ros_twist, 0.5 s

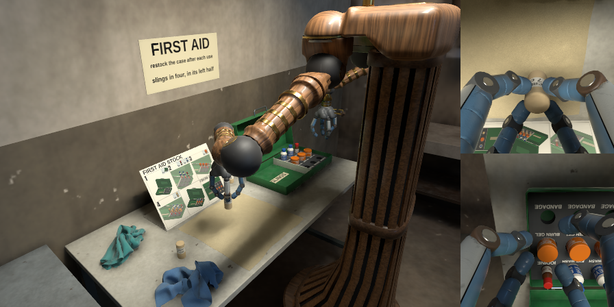R 349 -547 989, 0 0 -100, 79 62 0, 52, tips 0 -22 179, 49 0 179, 0 49 179, -19 0 179. L 423 363 990, 0 0 -100, -61 79 0, 28, tips 0 23 178, 23 0 178, 0 -24 178, -24 0 178. Base. Camera -291 1266 1678, 56 -73 -40, -81 -59 -5

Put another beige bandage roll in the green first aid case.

right_twist: {linear: {x: 0.042, y: 0.137, z: 0.000}, angular: {x: 0.00, y: 0.00, z: 0.00}}
right_gripper: {position: 0.048}
right_thumb: {thumb_x: 0.000, thumb_y: -0.002, thumb_z: 0.000}
right_index: {index_x: 0.002, index_y: 0.000, index_z: 0.000}
right_middle: {middle_x: 0.000, middle_y: 0.002, middle_z: 0.000}
right_ring: {ring_x: -0.002, ring_y: 0.000, ring_z: 0.000}
left_twist: {linear: {x: 0.000, y: 0.000, z: 0.000}, angular: {x: 0.00, y: 0.00, z: 0.00}}
left_gripper: {position: 0.013}
left_thumb: {thumb_x: 0.000, thumb_y: 0.000, thumb_z: 0.000}
left_index: {index_x: 0.000, index_y: 0.000, index_z: 0.000}
left_middle: {middle_x: 0.000, middle_y: 0.000, middle_z: 0.000}
left_ring: {ring_x: 0.000, ring_y: 0.000, ring_z: 0.000}
cmd_vel: {linear: {x: 0.000, y: 0.000}, angular: {z: 0.000}}
